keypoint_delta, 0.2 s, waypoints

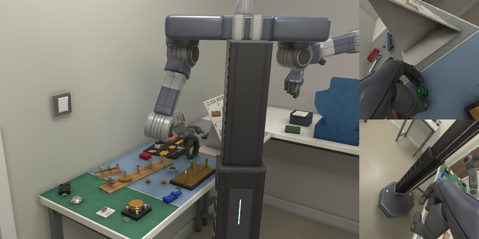R 555 366 1537, 0 100 0, -48 0 -88, 8, tips 17 31 107, 18 63 108, 6 43 74, -10 41 66, -22 39 60. L 68 648 1499, 0 100 0, -56 0 -83, 36, tips 15 -21 124, 24 -72 125, 7 -72 125, -10 -40 66, -21 -39 60. Base. Camera 666, 0 30 95, 100 -2 0

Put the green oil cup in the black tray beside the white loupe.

R501500500500500504495500496t500500500i500500500m500500500r500500500l500500500 L501500500503500508492500492t500495500i500504500m500504500r500500500l501500499 B500500500
